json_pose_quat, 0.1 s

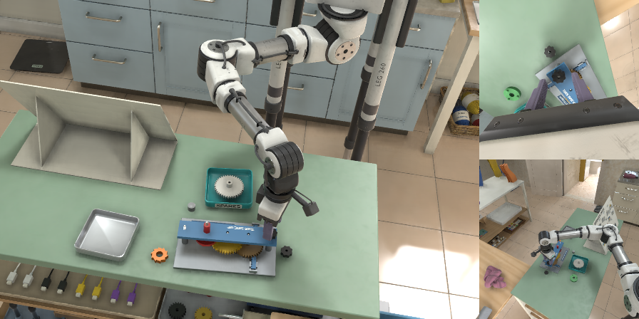R 761 -64 964, 0 -1 -100, 98 -22 0, 48. Base. Camera 1568 -28 2008, -69 -11 -72, -21 98 6
{"arm": {"position": [0.761, -0.064, 0.964], "rotation": [0.003, 0.781, 0.624, -0.002], "gripper": 0.048}, "base": [0.000, 0.000, 0.000]}

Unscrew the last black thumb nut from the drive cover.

{"arm": {"position": [0.760, -0.064, 0.943], "rotation": [0.003, 0.787, 0.617, -0.002]}}
